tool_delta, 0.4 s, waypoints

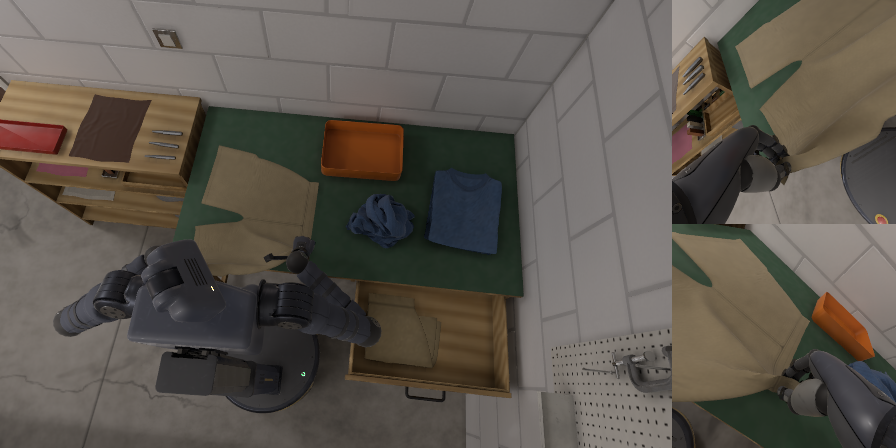R -128 1484 455, 0 100 -7, 6 7 100, 0, tips 15 53 121, 20 68 126, 5 68 125, -13 63 121, -27 65 109. L -552 1472 404, -3 94 -34, -6 -34 -94, 0, tips 17 -53 121, 21 -66 125, 4 -63 125, -13 -61 121, -28 -63 109. Base. Camera 2361, 0 93 36, 100 0 0

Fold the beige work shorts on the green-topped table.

R498521482494500501499t505532477i500474490m500490496r500501500l500500500 L502463450t504468477i499523491m501510496r500500500l500500500 B500500500
